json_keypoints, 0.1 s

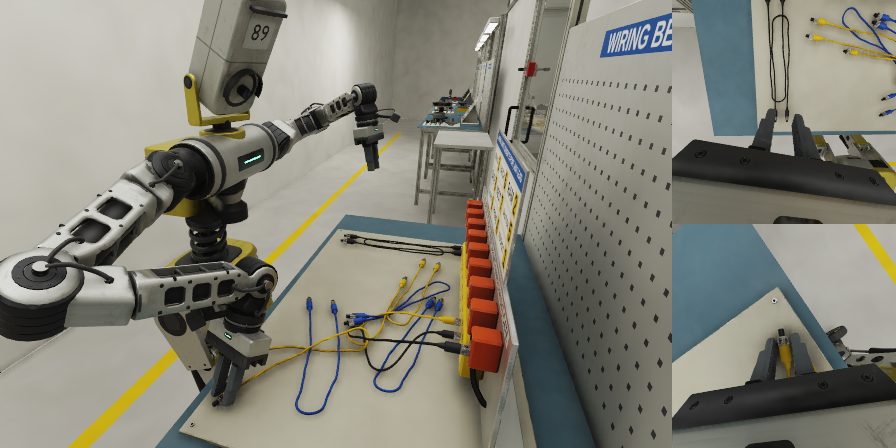R 227 -360 16, -15 -39 -91, -93 37 0, 21. L 331 339 261, 19 -4 -98, -21 -98 0, 24. Base. Camera 553 -764 530, -27 88 -38, 95 30 0
{"right": {"points": [245.6, -313.0, 124.6, 246.2, -367.6, 15.8, 208.1, -352.2, 15.7]}, "left": {"points": [308.3, 344.5, 379.1, 326.0, 317.8, 261.4, 335.6, 361.1, 261.4]}, "base": [0.0, 0.0, 0.000]}

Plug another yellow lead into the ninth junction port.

{"right": {"points": [250.1, -304.3, 123.2, 250.8, -358.8, 14.4, 212.7, -343.4, 14.2]}, "left": {"points": [308.3, 344.6, 379.1, 326.1, 317.9, 261.4, 335.6, 361.2, 261.3]}, "base": [0.2, 0.0, 0.000]}
